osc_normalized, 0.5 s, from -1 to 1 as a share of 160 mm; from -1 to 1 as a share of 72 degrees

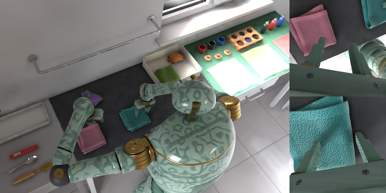R 409 18 30, 0 11 -99, -1 -99 -11, 65. L 391 302 207, 14 -27 -95, -54 -83 15, 45. Base. Camera -288 493 1451, 46 -32 -83, -49 -87 6

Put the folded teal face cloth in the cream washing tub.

[0.004, 0.002, -0.039, 0.000, 0.000, 0.000, -0.18, 0.000, 0.000, 0.000, 0.000, 0.000, 0.000, 0.18, 0.000, 0.000, 0.000]
